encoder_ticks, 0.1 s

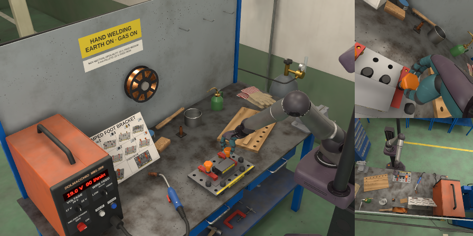R joints -68 43 -49 114 62 8 -16, 507 187 108, -1 1 -100, 99 -13 -1, 34, tips 17 22 125, 25 71 125, 7 71 125, -10 42 56, -22 42 51. Torso joints 746. Base. Camera -436 1335 1332, 63 -54 -57, -67 -74 -5
1279,2542,1494,3348,2757,2143,1863,34,17,22,125,25,71,125,7,71,125,-10,42,56,-22,42,51,746,0,0,2048

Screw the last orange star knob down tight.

1137,2705,1304,3310,2718,2300,2136,19,19,58,111,22,53,121,6,55,119,-10,43,56,-22,42,51,746,0,0,2048
